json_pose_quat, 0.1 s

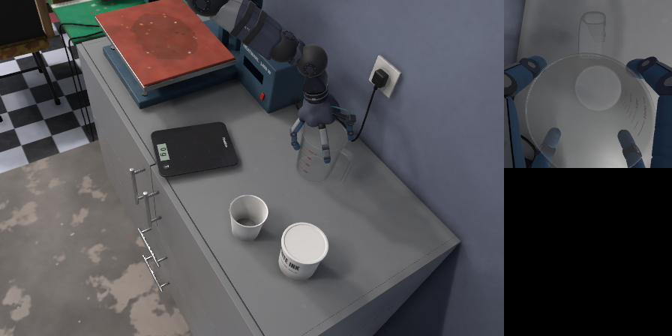R 363 376 118, 23 23 -95, -47 -83 -31, 123, tips 0 -70 147, 65 0 147, 0 70 147, -64 0 147. Base. Camera 884 -286 955, -49 41 -77, 54 84 10
{"arm": {"position": [0.363, 0.376, 0.118], "rotation": [0.144, -0.952, 0.257, -0.079], "gripper": 0.123, "thumb": [0.000, -0.070, 0.147], "index": [0.065, 0.000, 0.147], "middle": [0.000, 0.070, 0.147], "ring": [-0.064, 0.000, 0.147]}, "base": [0.000, 0.000, 0.000]}

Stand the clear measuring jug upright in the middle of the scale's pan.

{"arm": {"gripper": 0.086, "thumb": [0.000, -0.054, 0.148], "index": [0.036, 0.000, 0.145], "middle": [0.000, 0.037, 0.145], "ring": [-0.036, -0.001, 0.145]}}
